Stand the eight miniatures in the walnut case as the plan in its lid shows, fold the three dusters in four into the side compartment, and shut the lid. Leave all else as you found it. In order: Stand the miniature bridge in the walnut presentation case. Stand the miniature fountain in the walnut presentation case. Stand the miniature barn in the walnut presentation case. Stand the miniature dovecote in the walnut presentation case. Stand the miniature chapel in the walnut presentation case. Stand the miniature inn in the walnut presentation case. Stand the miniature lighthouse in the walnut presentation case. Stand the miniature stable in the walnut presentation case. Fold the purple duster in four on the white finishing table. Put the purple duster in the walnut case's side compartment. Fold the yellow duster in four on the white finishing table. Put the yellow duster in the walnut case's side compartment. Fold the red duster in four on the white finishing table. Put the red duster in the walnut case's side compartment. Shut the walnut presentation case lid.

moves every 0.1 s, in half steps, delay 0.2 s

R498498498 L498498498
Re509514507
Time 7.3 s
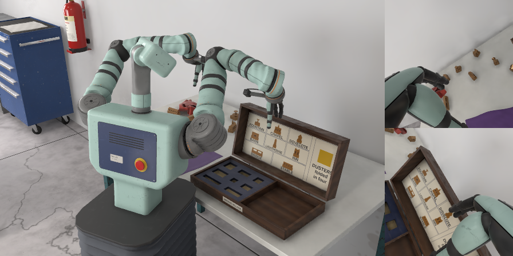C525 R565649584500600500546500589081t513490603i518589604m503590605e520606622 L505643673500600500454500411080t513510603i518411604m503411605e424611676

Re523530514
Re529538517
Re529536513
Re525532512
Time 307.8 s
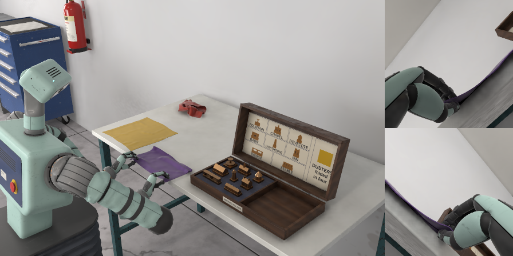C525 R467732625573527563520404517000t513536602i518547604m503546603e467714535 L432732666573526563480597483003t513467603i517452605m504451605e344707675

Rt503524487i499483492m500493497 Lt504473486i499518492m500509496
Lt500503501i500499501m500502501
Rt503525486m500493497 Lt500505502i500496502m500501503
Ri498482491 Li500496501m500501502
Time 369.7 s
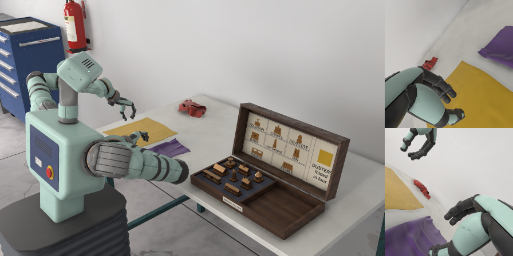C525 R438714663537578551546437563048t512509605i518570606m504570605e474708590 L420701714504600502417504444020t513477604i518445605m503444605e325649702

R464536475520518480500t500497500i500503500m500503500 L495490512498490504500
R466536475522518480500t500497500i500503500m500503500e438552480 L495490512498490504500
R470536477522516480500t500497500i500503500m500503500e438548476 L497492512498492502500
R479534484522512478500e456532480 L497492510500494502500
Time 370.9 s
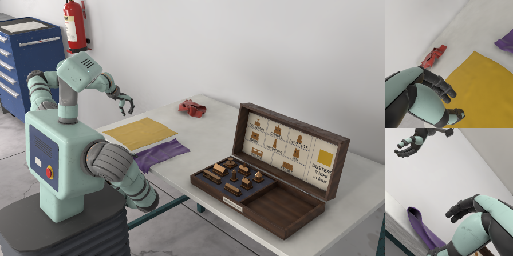C525 R432732659573527563521404518059t512504605i518575606m504575605e453726582 L418698721500600500424500435020t513477604i518445605m503444605e326649702

R511496507e502498500
hold
hold
R500498498
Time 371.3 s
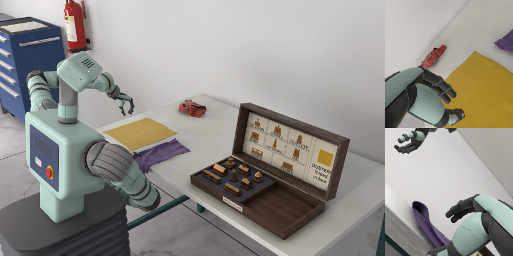C525 R435732662573525563519403517059t512504605i518575606m504575605e453726582 L418698721500600500424500435020t513477604i518445605m503444605e326649702

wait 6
Rt500503500i500496500m500496500
hold
R500496498
Rt501507500i500496500m500497500
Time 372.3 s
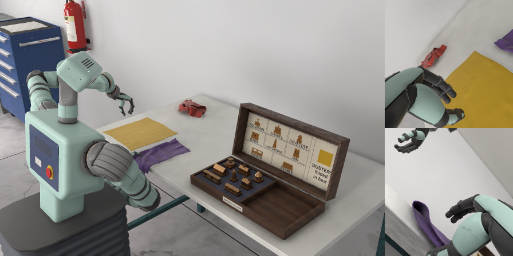C525 R435732662573526563519403517055t512505605i518573606m504573605e453726582 L418698721500600500424500435020t513477604i518445605m503444605e326649702

Rt500500499i500499500m500499500
Rt500506500i500496500m500497500
Rt501515498i500489499m500493499
R500496498t500502500i500499500m500499500
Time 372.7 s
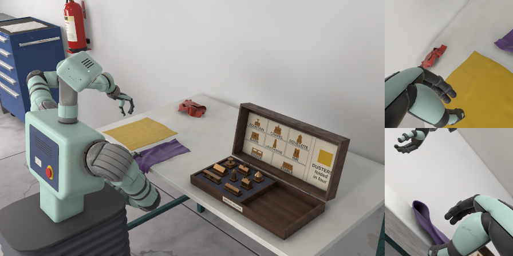C525 R435732662573526563519403517049t513509604i518570606m504570605e453726582 L418698721500600500424500435020t513477604i518445605m503444605e326649702

Rt501513498i500491499m500494499
Rt499494500i500504500m500501500
hold
Rt499492501
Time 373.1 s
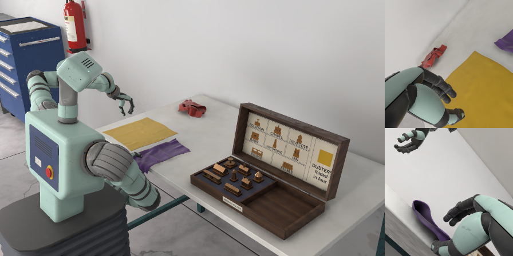C525 R435732662573526563519403517032t513519604i518562605m504565605e454726582 L418698721500600500424500435020t513477604i518445605m503444605e326649702

Ri500502500
hold
Rt500504500i500496500m500496500
R502496498t501510499i500495500m500498500
Rt500503500i500498500
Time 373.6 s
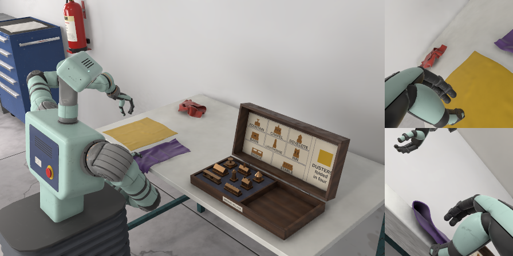C525 R435732662573526563519403517042t512512605i518566605m504567605e454726582 L418698721500600500424500435020t513477604i518445605m503444605e326649702

Rt500504499i500497499m500499500
Rt501512497i500491498m500495499
R500496498t500503500i500496500m500496500
Ri500498501m500496501
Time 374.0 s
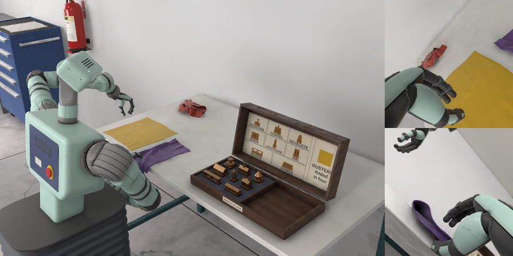C525 R435732662573526563519403517030t513520604i518561604m504564605e454726582 L418698721500600500424500435020t513477604i518445605m503444605e326649702

R500496498t500497501i500502501m500501501
Rt501511497i500493498m500497499
Rt500499500i500499500m500498500
Rt500504500i500497500m500497500
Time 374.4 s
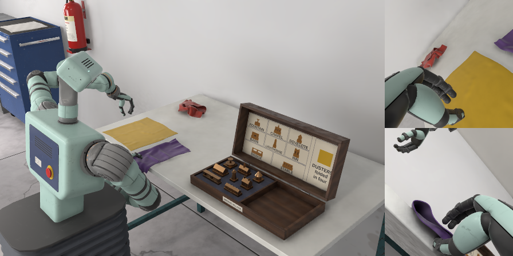C525 R435732662573526563519403517024t513523604i518558605m504561605e454726583 L418698721500600500424500435020t513477604i518445605m503444605e326649702

R500496498t499496502i500502501m500500501
Rt500500501i500498500m500496500
Rt501509498i500494499m500496499
Rt500501500i500499500m500498500
Rt500504499i500499500m500499500
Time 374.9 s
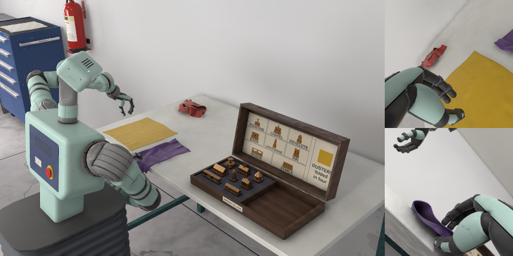C525 R436732662573526563519403517017t513525604i518554605m504556605e454726583 L418698721500600500424500435020t513477604i518445605m503444605e326649702

Rt501513496i499492498m500495499
Rt503525489i499484494m500490497
Rt503526487i499482493m500489496
Rt499490503i501505502m500499501
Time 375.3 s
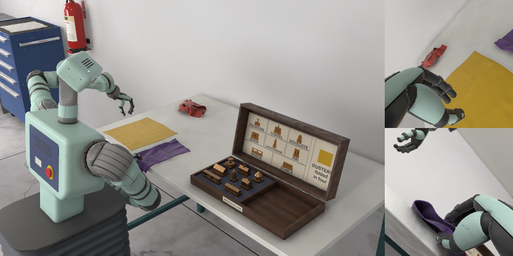C525 R436732662573526563519403517001t514536601i517548603m504551604e454726583 L418698721500600500424500435020t513477604i518445605m503444605e326649702

Rt500499501i501499500m500501501
Rt501511495i500490496m500498499
Rt503525487i499482492m500492496
hold
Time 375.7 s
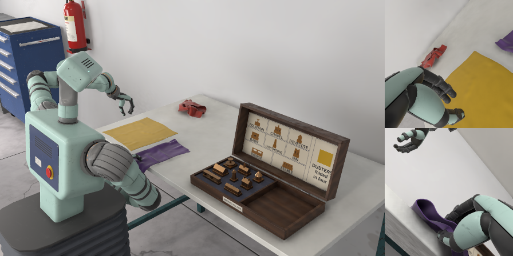C525 R436732662573526563519403517000t514536602i517547603m504549604e454726583 L418698721500600500424500435020t513477604i518445605m503444605e326649702

hold
Rt502522488m500495498
Ri495484493
hold
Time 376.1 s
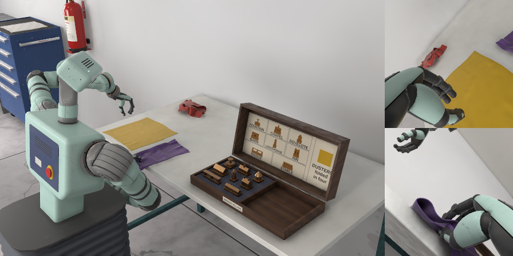C525 R436732662573526563519403517000t515538601i522546603m503544602e454726583 L418698721500600500424500435020t513477604i518445605m503444605e326649702

Rt502522487i495483492m501495498
Rt503523487i496482491
Rt503523487
Rm500495498
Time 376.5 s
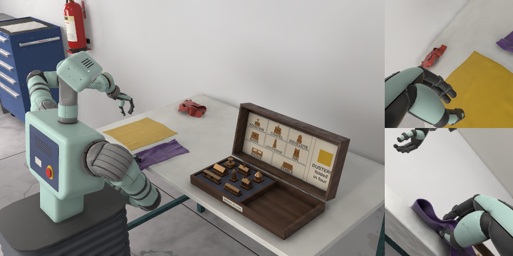C525 R436732662573526563519403517000t514539602i520547604m504543602e454726583 L418698721500600500424500435020t513477604i518445605m503444605e326649702

Rm500494498
R500496498i496481491
R502490498498500502500t503523486
R502484498495500506500t503524486
R504476500493500507500m501494497
R506470503491500509500i497481490
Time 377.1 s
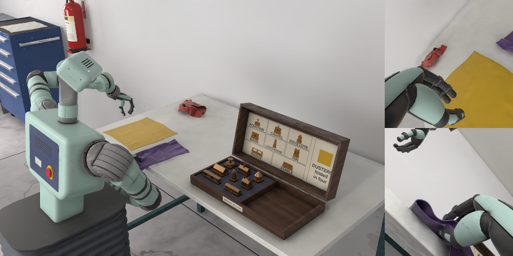C525 R436730662573528563521404519000t514539602i520546605m503543603e455725583 L418698721500600500424500435020t513477604i518445605m503444605e326649702

R510466505489500513500
R515462509486500517500i497480490
R521458512484500521500
R523454514482502522500e519482516
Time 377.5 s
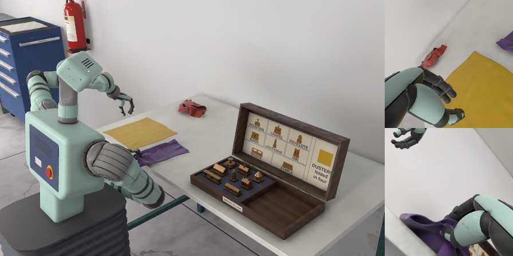C525 R438724664569541560531409527000t514539602i518547605m504543603e458723584 L418698721500600500424500435020t513477604i518445605m503444605e326649702

R523448516480502524500
R524446518478500526500
R528442519478498526500t503524486
R530440519480500524500 L500496496
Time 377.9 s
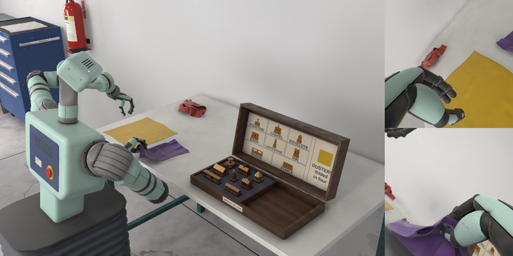C525 R443715668560562551547422540000t514539602i518547605m505543603e461720587 L418698721500600500424500435020t513477604i518445605m503444605e326649702

R533438517480500524500e498476528
R533436517480500522500e503466534
R532438519482500520500e509458539
R534438519484500521500e512450541
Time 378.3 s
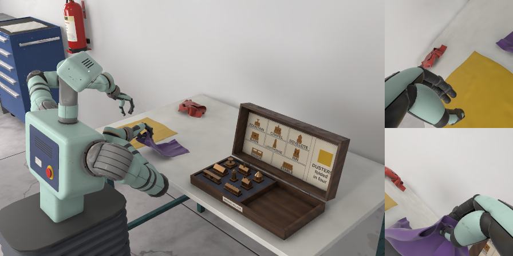C525 R450702672546580539560439552000t514540602i518547605m505543603e461714593 L418698721500600500424500435020t513477604i518445605m503444605e326649702

R535436517482500520500e512446541
R535436515482500520500e513442539
R533436513484500521500i498479489e513440535
R531436509484500519500m499493497e513438531
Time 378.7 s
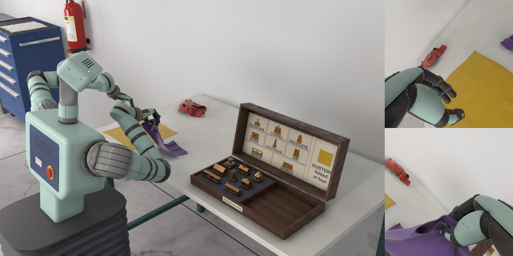C525 R457690676532591527569458559000t514540602i518547605m505543603e463703602 L418698721500600500424500435020t513477604i518445605m503444605e326649702

R530436503486500517500e514438527
R530436499489500515500e514440523
R531434495489500513500t503524486e514440519
R529434491491500511500i498478489e541420510
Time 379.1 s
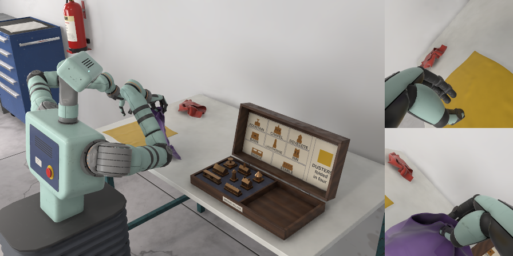C525 R464677678519597517573474563000t514540602i518547605m502542603e465690608 L418698721500600500424500435020t513477604i518445605m503444605e326649702

R527434486491500509500e581386487
R530436481491500511500e583378475
R533438473491500511500m502493497e561396469
R531442467493500509500e547414466
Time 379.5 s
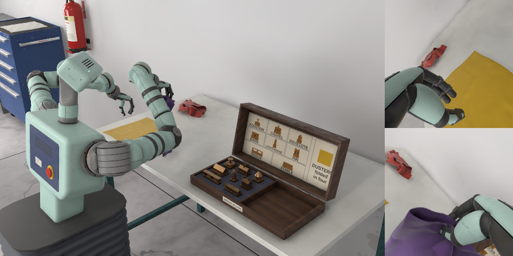C525 R470663676512599510575485564000t514540602i518548606m502542603e479669606 L418698721500600500424500435020t513477604i518445605m503444605e326649702

R532450461495500508500m501493496e544428460
R532458457495500506500e540440455
R530462457e534452457
R528466458t503524485e530456455
